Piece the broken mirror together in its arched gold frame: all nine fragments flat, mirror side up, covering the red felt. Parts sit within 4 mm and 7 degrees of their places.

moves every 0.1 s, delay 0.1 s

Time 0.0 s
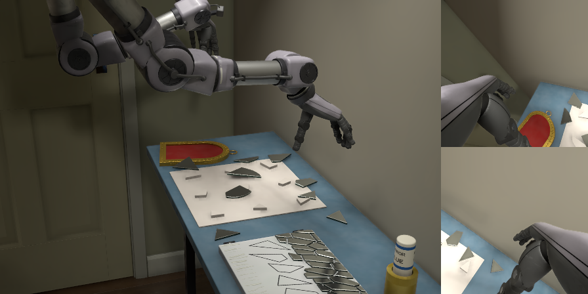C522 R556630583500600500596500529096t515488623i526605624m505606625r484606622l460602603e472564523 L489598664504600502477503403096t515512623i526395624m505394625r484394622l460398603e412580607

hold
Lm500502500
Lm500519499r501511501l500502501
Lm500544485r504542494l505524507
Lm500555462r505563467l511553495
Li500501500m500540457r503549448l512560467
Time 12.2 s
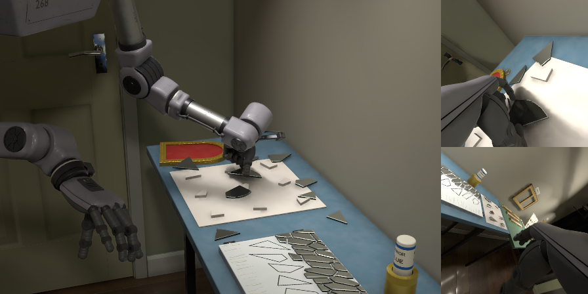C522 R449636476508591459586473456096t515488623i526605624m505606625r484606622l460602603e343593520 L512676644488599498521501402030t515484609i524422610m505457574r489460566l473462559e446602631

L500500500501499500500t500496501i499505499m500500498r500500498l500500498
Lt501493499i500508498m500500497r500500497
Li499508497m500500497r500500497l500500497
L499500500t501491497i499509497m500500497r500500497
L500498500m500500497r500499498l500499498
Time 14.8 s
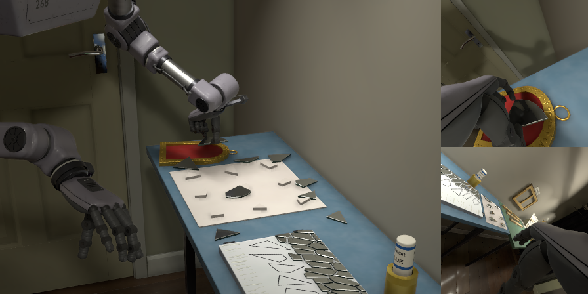C522 R449636476508591459586473456096t515488623i526605624m505606625r484606622l460602603e343593520 L486667683499600500557501418030t514484609i524423610m505455563r488457556l472460551e432578675

L489514517500495500500
L495513507
L499508501
L500504500
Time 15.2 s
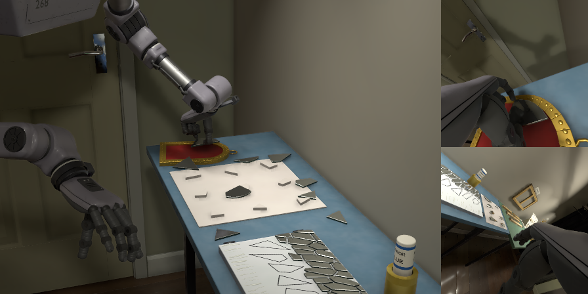C522 R449636476508591459586473456096t515488623i526605624m505606625r484606622l460602603e343593520 L481673691500600500563500422030t514484609i524423610m505455563r488457555l472460551e431576677

hold
hold
hold
L500502499501499500500
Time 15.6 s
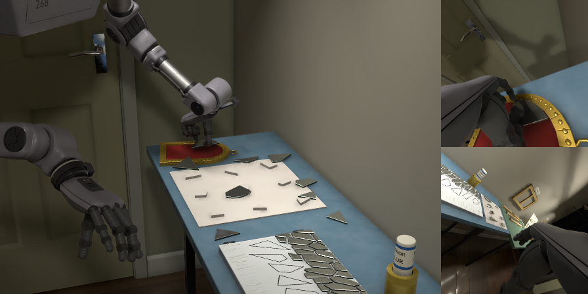C522 R449636476508591459586473456096t515488623i526605624m505606625r484606622l460602603e343593520 L481674691500600500563500422030t514484609i524423610m505455563r488457555l472460551e431577676

L499505499501497500500
L499505499
L500503500
L500503500
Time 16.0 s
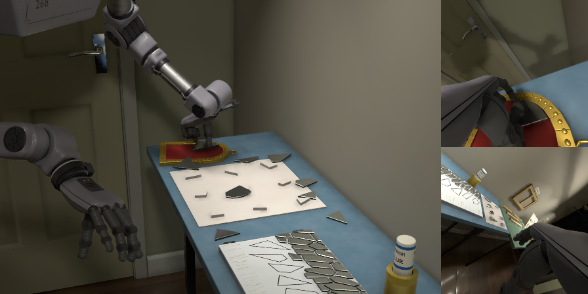C522 R449636476508591459586473456096t515488623i526605624m505606625r484606622l460602603e343593520 L481675691500600501565501424030t514484609i524423610m505455563r488457555l472460551e431579674

L500503500
L500502500
hold
hold
Lt502490498i499510497
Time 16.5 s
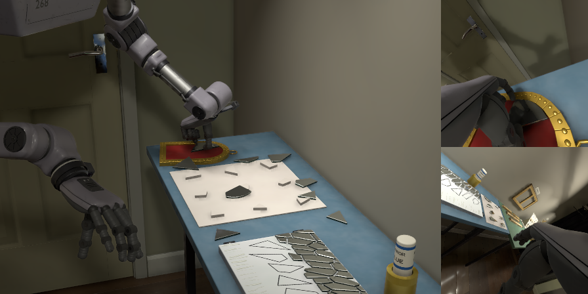C522 R449636476508591459586473456096t515488623i526605624m505606625r484606622l460602603e343593520 L481676691500600501565501424030t514484609i524423610m505455563r488457555l472460551e431580673

L500499500500500501500t499500500i500501500
Lt500501500i500499501
L501499500t500501500i500499502
L500498500t500502500i500498503m500500501r500500501
L500496500t501503501i500498502m500501505r500502505l500501504
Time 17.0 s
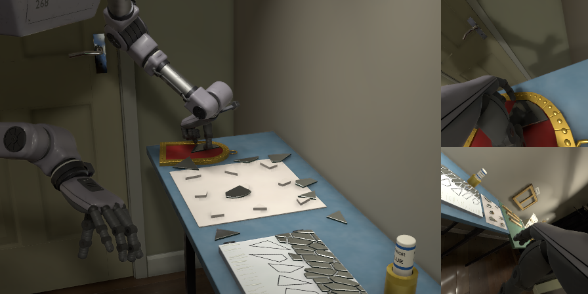C522 R449636476508591459586473456096t515488623i526605624m505606625r484606622l460602603e343593520 L481676691499600501565502424031t514485609i524422612m505455563r488457555l472460551e432580673

L500493500t501502501i500499500m500501506r500501505
L503490499i500501499m500500506r500501505l500502505
L512486496500503500500i500501498m500501505r500501505l500501504
L524484492500505500500t500499500m500501504r500501505l500501503
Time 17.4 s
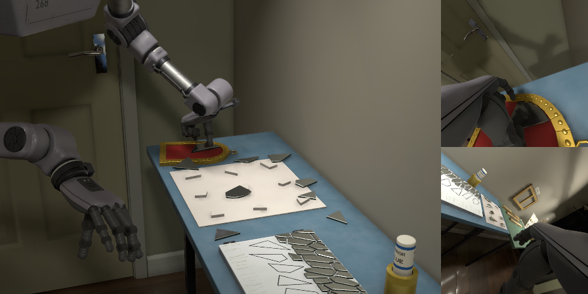C522 R449636476508591459586473456096t515488623i526605624m505606625r484606622l460602603e343593520 L481673691499600501565502424034t515487610i524421613m505456569r488458561l473462556e432578675

L537488487499508499500m500501503l500500502
L544494484500509498500m500500502
L548499483500510498500l500500501
L548501482500511497500
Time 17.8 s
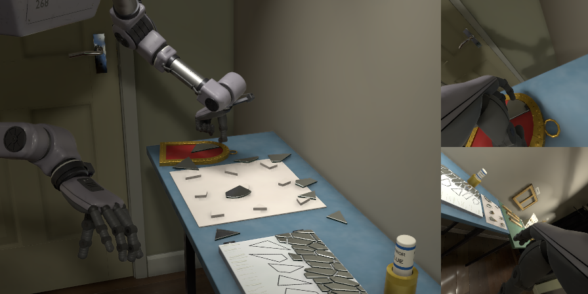C522 R449636476508591459586473456096t515488623i526605624m505606625r484606622l460602603e343593520 L495668686501600501556500417032t515486610i524422611m505457574r489459566l473462559e438581672

L549501483501511496500
L548502483502510496500
L549503483502510495500
L549505483502511494500
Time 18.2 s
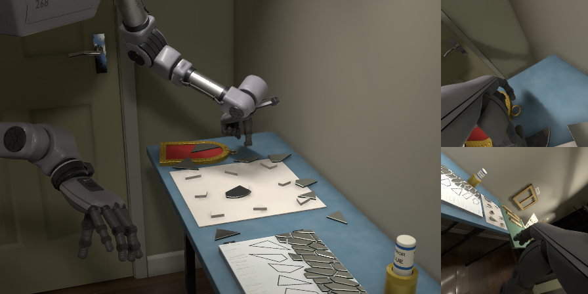C522 R449636476508591459586473456096t515488623i526605624m505606625r484606622l460602603e343593520 L516669679505600501543499410032t515486610i524422611m505457574r489459566l473462559e448590659

L544509484502510494500
L538514486502508494500
L526517490501506496500
L513518496
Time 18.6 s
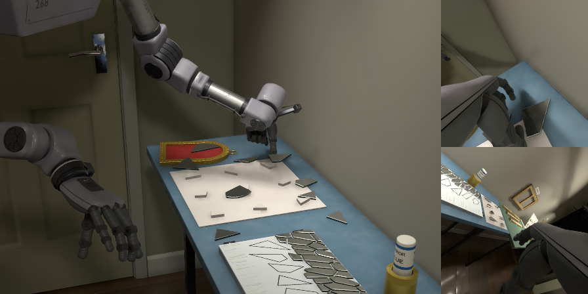C522 R449636476508591459586473456096t515488623i526605624m505606625r484606622l460602603e343593520 L535672672512599502530498405032t515486610i524422611m505457574r489459566l473462559e460595645

L504514500
L501508500
L500504500501500499500
hold
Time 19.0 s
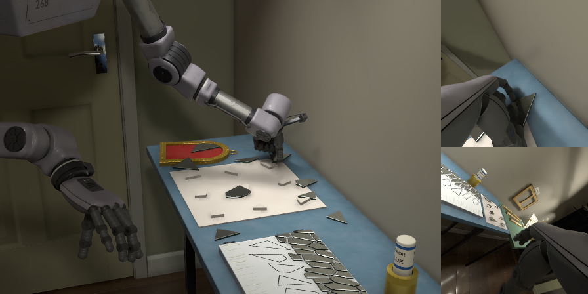C522 R449636476508591459586473456096t515488623i526605624m505606625r484606622l460602603e343593520 L539678671514599502528498404032t515486610i524422611m505457574r489459566l473462559e465595639

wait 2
Lt501497498i500503498
L500500500500501500500t500495498i499505498
L500500500499501500500
L500500500499500499500t500501500i500501500
